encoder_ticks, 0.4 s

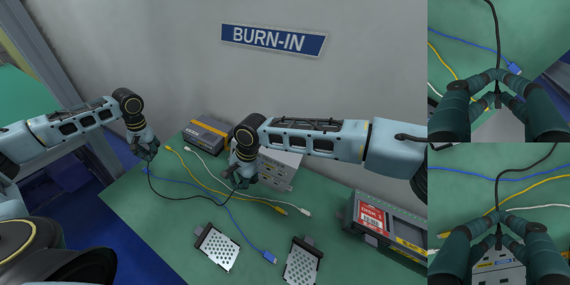R joints 105 0 -115 81 112 -69 10, 443 62 100, -2 1 -100, 45 89 0, 0, tips 18 -3 131, 19 5 133, -19 9 130, -19 -10 131. L joints 65 81 -67 105 87 -90 -39, 424 412 111, -3 -1 -100, -48 88 0, 0, tips 18 1 131, 19 -7 132, -19 -11 131, -19 8 130. Torso joints 721. Base. Camera 130 33 575, 67 26 -70, 37 -93 0
3248,2049,741,2967,3321,1267,2157,0,18,-3,131,19,5,133,-19,9,130,-19,-10,131,2787,2974,1282,3239,3037,1024,1603,0,18,1,131,19,-7,132,-19,-11,131,-19,8,130,721,0,0,2048

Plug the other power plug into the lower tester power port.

3194,2004,739,2890,3295,1265,2025,0,19,32,100,19,-45,76,-19,-37,83,-19,37,83,2830,2826,1219,3087,2987,1040,1273,0,18,-35,98,19,41,79,-19,35,84,-19,-37,83,721,0,0,2048
